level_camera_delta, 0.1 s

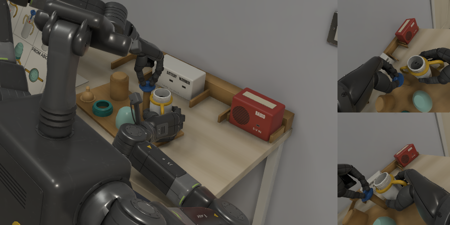R 42 881 1258, -13 31 94, 99 0 14, 51, tips 15 13 124, 21 79 125, 4 80 125, -12 80 122, -27 75 109. L 4 829 1326, 0 100 0, -88 0 -47, 9, tips 15 -33 124, 23 -54 126, 6 -58 125, -10 -40 61, -21 -40 55. Base. Camera 957, 4 57 82, 100 -7 0

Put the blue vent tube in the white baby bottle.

R500500500500500500485t500529493i500485498m500488497r500496500l500500500 L500496500500500500491t501494498i500503499m500503499r500499499l500499498 B500500500
